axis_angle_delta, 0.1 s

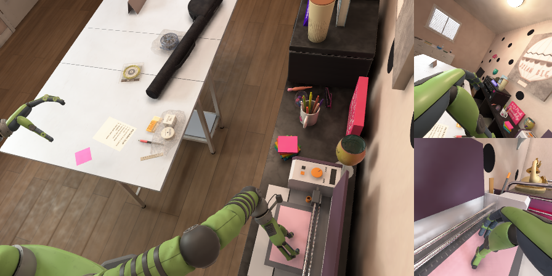R 464 -769 57, 8 -52 -85, -91 -39 15, 50, tips 15 9 146, 23 73 144, 6 74 143. L 547 79 498, 21 -89 -39, -96 -12 -24, 118, tips 15 27 141, 23 -110 144, 6 -110 144. Camera 136 -763 1326, 46 30 -84, 30 -94 -17

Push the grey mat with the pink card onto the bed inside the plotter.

right position: -0.1 -0.1 0.4; rotation: 0.67 0.74 0.02 0.1; gripper: 5.0; thumb: -0.1 0.1 0.0; index: 0.0 -0.1 0.0; middle: 0.0 0.0 0.0
left position: 0.0 0.0 0.0; rotation: -0.60 -0.32 0.74 0.1
